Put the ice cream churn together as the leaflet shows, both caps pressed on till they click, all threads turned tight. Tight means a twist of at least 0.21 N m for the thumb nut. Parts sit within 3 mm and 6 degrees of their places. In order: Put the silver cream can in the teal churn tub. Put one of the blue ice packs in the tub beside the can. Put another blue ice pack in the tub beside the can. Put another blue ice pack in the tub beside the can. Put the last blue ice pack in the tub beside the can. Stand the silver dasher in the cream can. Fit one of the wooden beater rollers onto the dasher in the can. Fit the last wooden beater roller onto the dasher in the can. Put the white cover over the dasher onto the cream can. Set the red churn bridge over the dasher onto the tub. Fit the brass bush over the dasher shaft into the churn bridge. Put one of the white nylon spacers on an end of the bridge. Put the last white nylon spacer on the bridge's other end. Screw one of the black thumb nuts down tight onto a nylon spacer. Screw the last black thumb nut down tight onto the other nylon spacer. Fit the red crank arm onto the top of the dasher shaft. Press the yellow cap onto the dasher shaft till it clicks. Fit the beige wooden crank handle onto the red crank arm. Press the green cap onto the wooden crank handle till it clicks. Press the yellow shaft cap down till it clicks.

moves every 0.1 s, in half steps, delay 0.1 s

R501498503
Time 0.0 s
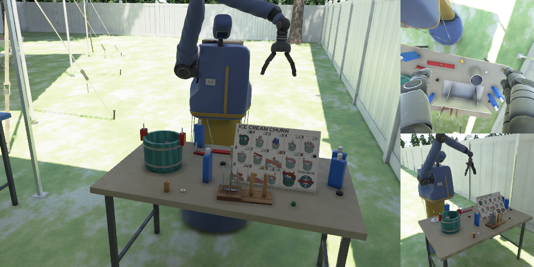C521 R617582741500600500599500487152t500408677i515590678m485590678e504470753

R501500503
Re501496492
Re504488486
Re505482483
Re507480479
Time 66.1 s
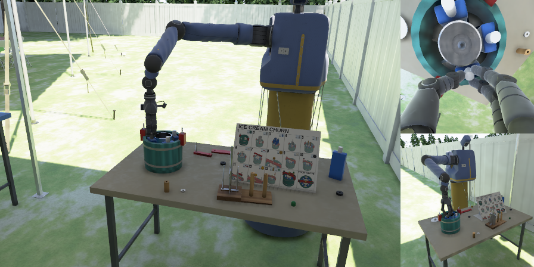C521 R438652668501600494519494402008t500485676i515517678m485514678e467527773

R504500502
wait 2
R502498501
R504502502t500512495i500487495m500492497
R504502502t500504498i500496498m500497499
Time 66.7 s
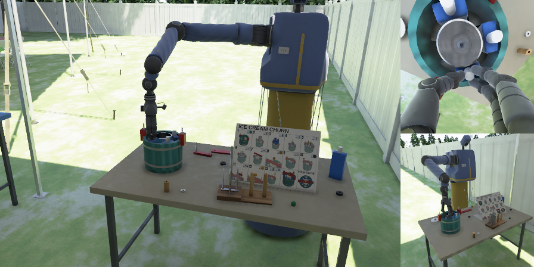C521 R438653668500600493519493402008t500485676i515517678m485514678e467528773

Rt500499500i500501500m500501500
Rt500498500i500502500m500502500
Rt500497500i500503500m500504500
Rt500496500i500504500m500505500
Rt500492500i500507500m500508500
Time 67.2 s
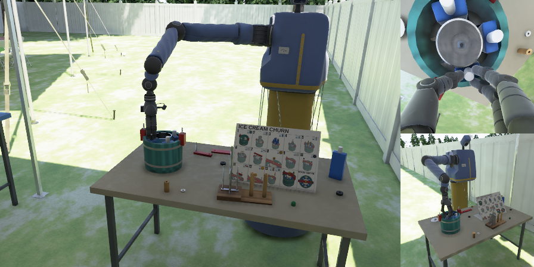C521 R438653668500600493519493402014t500482676i515519678m485517678e467528773

Rt500494500i500504500
hold
hold
hold
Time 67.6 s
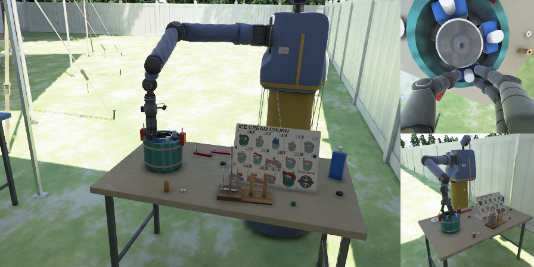C521 R438654668500600493519493402027t500475676i515524678m485524678e467528773

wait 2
R504468502
R506440501m500501500
R521412498500496500500t500503499i500497499m500498500
R542406499502492501500t500501500i500499500m500499500e504458502
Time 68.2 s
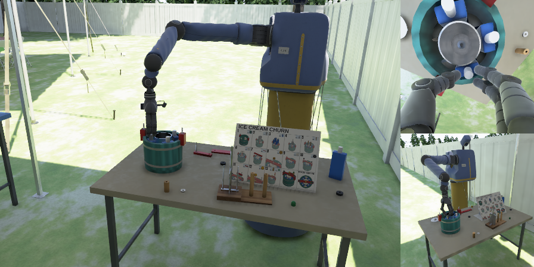C521 R438648667500600493519493402027t500475676i515524678m485525678e466526774

R568414495502490501500t500504499i500497499m500498499e504460500
R588432493502490501500t500499501i500501501m500500501e504470500
R603452490501488498500m500500501e505480493
R609466491501486498500e507482488
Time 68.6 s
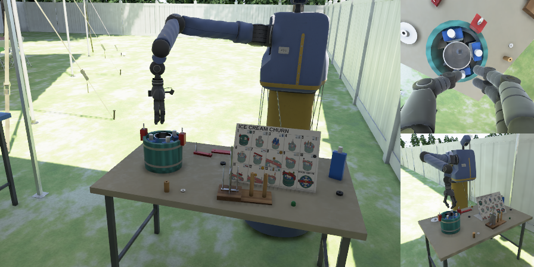C521 R451631666500600493525493404023t500477676i515522678m485523677e466517777

R614474489501486498500t500499500
R614482489503486499500
R614484489503486499500
R616490490501486498500e513496466
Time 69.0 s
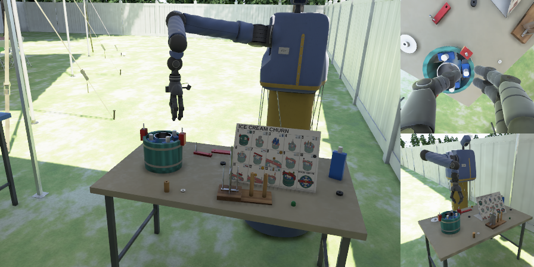C521 R474626664501600494535494407026t500475677i515524679m485523678e468514775

R615492492501486498500e514492467
R615492492501486498500e516494463
R616492490500488500500e518500460
R614492489500488500500e519498456
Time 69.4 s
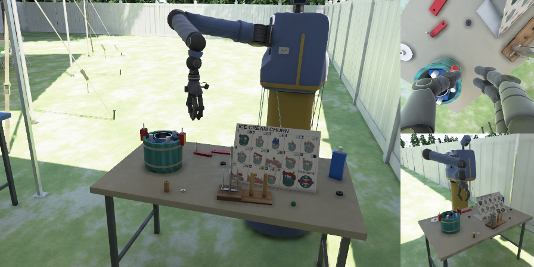C521 R498625662501600494544494411026t500475677i515524679m485523678e471511768

R616494490501486498500e523494453
R614492489501486498500e535468445
R613494491501486498500e537466446
R616492490501486498500e538478443
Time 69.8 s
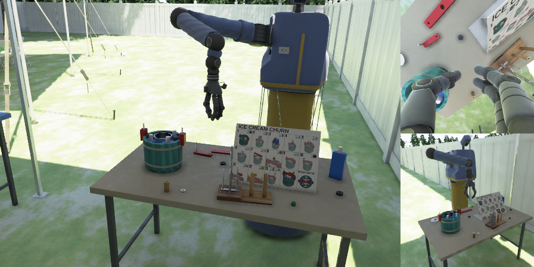C521 R521624659502600495553495415026t500475677i515524679m485523678e476508758

R615494492501486498500e536496444
R614494489500486500500e539498441
R616492490500486500500e542498440
R613492491501486498500e544498441
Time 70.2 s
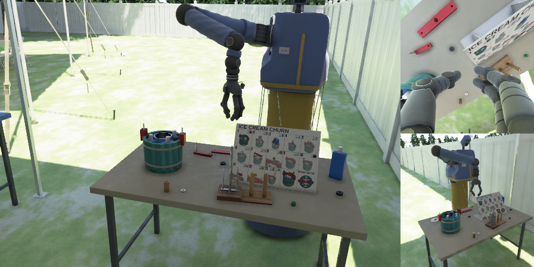C521 R546623657502600495561495421026t500475677i515524679m485523678e485503745

R613494491501486498500e546502440
R614494489500486500500e552500437
R613494491500488500500e555498439
R616492490501488498500e560498439
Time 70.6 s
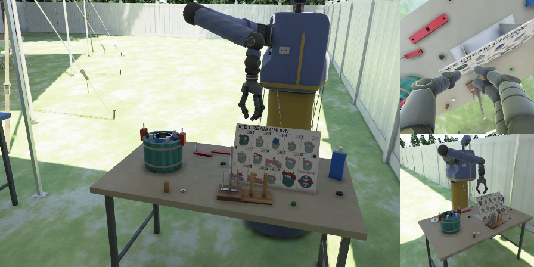C521 R569622654503600496569495428026t500475677i515524679m485523678e496502732

R616492490501486498500e561500440
R613494491500486500500e565500441
R613494491498486499500e569502443
R614494489498486499500e572500444
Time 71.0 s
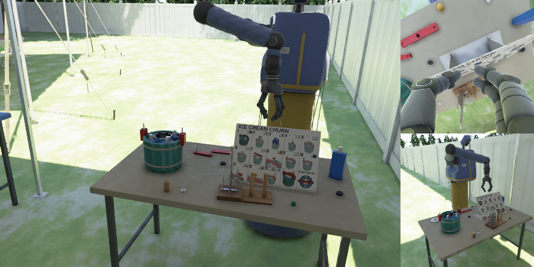C521 R593621652503600497575496435026t500475677i515524679m485523678e510501718

R616492490500486500500
R615494492500486500500
R613494491501486498500e581504450
R614494489501486498500e586500453
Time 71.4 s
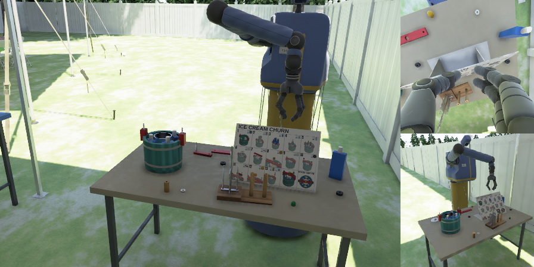C521 R617620650503600497582496443026t500475677i515524679m485523678e527500706

R614496489500488500500
R615498492498488499500
R615502492498486499500
R613508491500486500500e595510463
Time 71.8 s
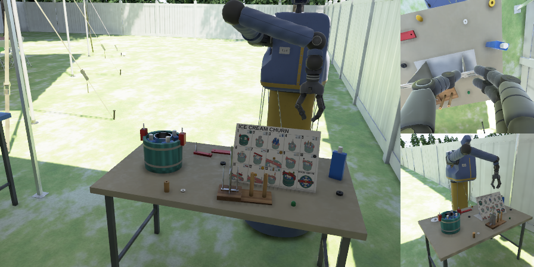C521 R641620647504600498587496451026t500475677i515524679m485523678e546500696

R613518491500486500500e603514464
R611526490500486500500e601520468
R602544492498488499500
R591560492498488499500
